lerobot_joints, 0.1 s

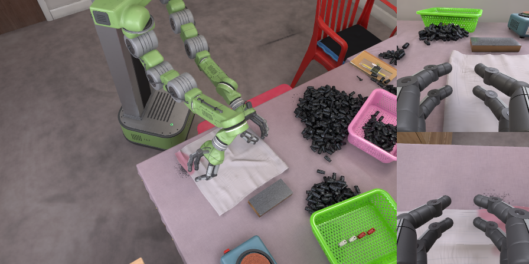R joints 37 54 45 12 86 142 -66, 460 -666 65, -39 -44 -81, -75 66 0, 30, tips 18 -23 147, 18 23 147, -18 23 147, -18 -23 147. L joints -49 58 9 32 159 31 -85, 660 -441 54, 70 -66 -28, -69 -73 -1, 30, tips 18 23 147, 18 -23 147, -18 -23 147, -18 23 147. Torso joints 379. Camera 583 -1133 1087, -14 53 -84, 97 26 0
{"right_j1.pos": 36.8, "right_j2.pos": 54.2, "right_j3.pos": 45.5, "right_j4.pos": 12.4, "right_j5.pos": 85.6, "right_j6.pos": 142.3, "right_j7.pos": -65.7, "right_grip.pos": 24, "right_thumb_x.pos": 18.4, "right_thumb_y.pos": -23.2, "right_thumb_z.pos": 146.7, "right_index_x.pos": 18.4, "right_index_y.pos": 22.9, "right_index_z.pos": 146.7, "right_middle_x.pos": -18.4, "right_middle_y.pos": 22.8, "right_middle_z.pos": 146.8, "right_ring_x.pos": -18.4, "right_ring_y.pos": -22.8, "right_ring_z.pos": 146.8, "left_j1.pos": -49.5, "left_j2.pos": 58.4, "left_j3.pos": 9.4, "left_j4.pos": 32.5, "left_j5.pos": 158.9, "left_j6.pos": 30.9, "left_j7.pos": -84.9, "left_grip.pos": 24, "left_thumb_x.pos": 18.4, "left_thumb_y.pos": 23.1, "left_thumb_z.pos": 146.6, "left_index_x.pos": 18.4, "left_index_y.pos": -23.0, "left_index_z.pos": 146.8, "left_middle_x.pos": -18.4, "left_middle_y.pos": -22.9, "left_middle_z.pos": 146.5, "left_ring_x.pos": -18.4, "left_ring_y.pos": 23.0, "left_ring_z.pos": 147.0, "t1.pos": 379.3}

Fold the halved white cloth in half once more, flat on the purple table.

{"right_j1.pos": 36.8, "right_j2.pos": 54.2, "right_j3.pos": 45.4, "right_j4.pos": 12.5, "right_j5.pos": 85.6, "right_j6.pos": 142.2, "right_j7.pos": -65.7, "right_grip.pos": 24, "right_thumb_x.pos": 18.4, "right_thumb_y.pos": -24.0, "right_thumb_z.pos": 147.2, "right_index_x.pos": 18.4, "right_index_y.pos": 23.3, "right_index_z.pos": 147.1, "right_middle_x.pos": -18.4, "right_middle_y.pos": 23.2, "right_middle_z.pos": 147.2, "right_ring_x.pos": -18.4, "right_ring_y.pos": -22.8, "right_ring_z.pos": 147.0, "left_j1.pos": -50.7, "left_j2.pos": 61.7, "left_j3.pos": 4.8, "left_j4.pos": 30.3, "left_j5.pos": 150.1, "left_j6.pos": 29.3, "left_j7.pos": -74.6, "left_grip.pos": 24, "left_thumb_x.pos": 18.4, "left_thumb_y.pos": 23.2, "left_thumb_z.pos": 146.5, "left_index_x.pos": 18.4, "left_index_y.pos": -23.0, "left_index_z.pos": 146.7, "left_middle_x.pos": -18.4, "left_middle_y.pos": -22.9, "left_middle_z.pos": 146.5, "left_ring_x.pos": -18.4, "left_ring_y.pos": 23.1, "left_ring_z.pos": 146.9, "t1.pos": 379.3}
